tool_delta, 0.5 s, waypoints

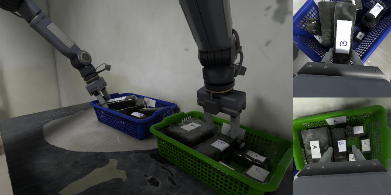R 217 216 446, 25 95 19, 61 0 -79, 64. L -176 249 756, 47 88 2, -7 6 -100, 56. Camera 337, 0 28 96, 100 -1 0

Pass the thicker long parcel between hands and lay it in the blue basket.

R490499528499500501500 L501500499500500500510
